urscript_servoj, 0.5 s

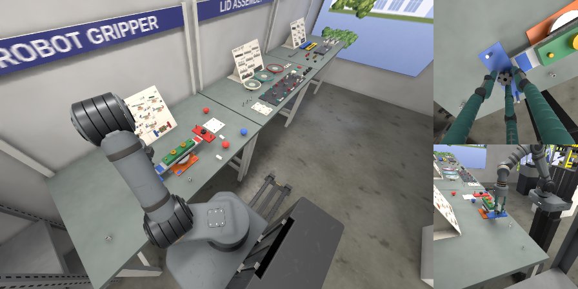R joints -49 58 27 114 -12 45 145, 496 64 125, 0 0 -100, 24 -97 0, 43. Torso joints 813. Base. Camera -7 113 792, 44 -47 -77, -73 -69 0
servoj([-0.8498, 1.0112, 0.4756, 1.9885, -0.2021, 0.7845, 2.5303])
rq_move(170)
set_torso([0.813])
set_base([0.000, 0.000, 0.0000])

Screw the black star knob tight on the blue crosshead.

servoj([-0.7263, 0.8529, 0.4367, 2.0628, -0.1915, 0.7442, 1.5629])
